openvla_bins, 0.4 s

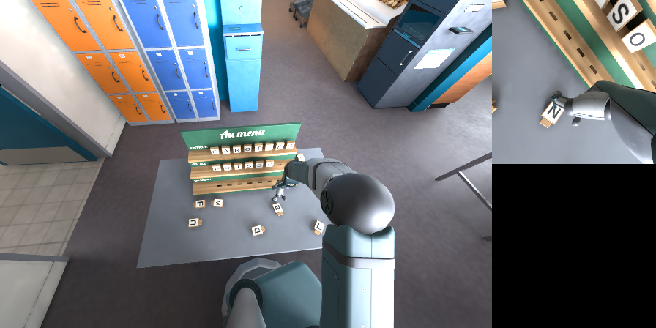R 180 179 804, 15 92 36, -20 -33 92, 0, tips 64 55 105, 21 43 63, 5 41 112. Base. Head 70 58. Camera 828, 0 -54 -84

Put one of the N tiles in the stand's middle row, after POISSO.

128 153 137 128 122 119 0 128 129 128 128 128 128 128 128 128 128 128 128 128 128
